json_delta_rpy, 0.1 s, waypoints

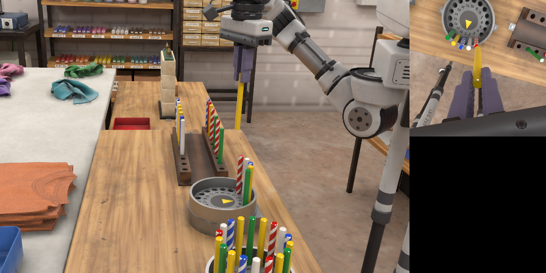R 551 186 331, 0 -1 -100, 75 -66 1, 10. Base. Camera 463 1104 555, 16 -91 -37, -98 -19 4

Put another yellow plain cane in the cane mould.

{"arm": {"position": {"x": -15.0, "y": 48.6, "z": -17.0}, "rotation": {"roll": 0.3, "pitch": 0.4, "yaw": 0.0}, "grip": 0.00}, "base": {"forward": -0.1, "left": 0.5, "turn_left": 0.0}}
